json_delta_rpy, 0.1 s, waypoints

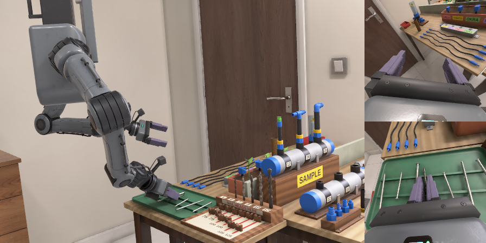R 342 -191 807, 67 45 -59, 56 -83 0, 13. L 375 181 957, 94 -1 -35, -19 -85 -50, 94. Base. Camera 143 -1583 1294, 18 97 -15, 98 -19 -7

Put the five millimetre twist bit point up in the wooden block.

{"right": {"position": {"x": 2.1, "y": 0.9, "z": -2.0}, "rotation": {"roll": -0.2, "pitch": -0.4, "yaw": 0.0}}, "left": {"position": {"x": -0.2, "y": -0.1, "z": 0.3}, "rotation": {"roll": 0.2, "pitch": 0.0, "yaw": 0.0}}, "base": {"forward": 0.4, "left": 0.0, "turn_left": 0.0}}
